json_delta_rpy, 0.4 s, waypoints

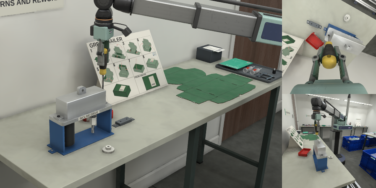R 619 -628 1078, 0 0 -100, 91 41 0, 31. Camera 1678 520 1581, -69 -62 -38, -68 73 5

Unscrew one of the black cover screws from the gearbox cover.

{"arm": {"position": {"x": 0.9, "y": -1.8, "z": 0.2}, "rotation": {"roll": 0.0, "pitch": 0.0, "yaw": -63.7}, "grip": 0.28}}
